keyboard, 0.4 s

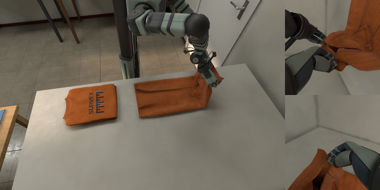R 423 734 552, 63 77 12, 17 1 -99, 1, tips 13 34 103, 17 48 105, 2 47 105, -11 44 103. L 403 735 682, 58 80 11, -17 -1 99, 0, tips 15 -37 102, 18 -50 106, 1 -47 104, -11 -42 102. Base. Camera 1701, -1 84 54, 100 2 0

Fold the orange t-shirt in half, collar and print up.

R> d28 w1 e1 x1 L> d29 w2 e1 B -27 -13 0.3
